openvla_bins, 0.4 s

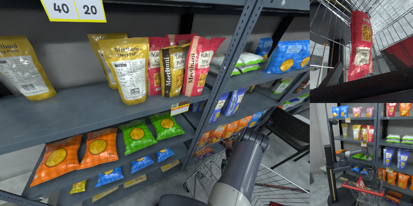R 527 523 710, -9 99 -10, 100 9 -1, 100. Base. Head 13 38. Camera 1580, 0 -79 -61

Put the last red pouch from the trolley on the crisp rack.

137 140 90 126 195 176 232 128 128 128 128 128
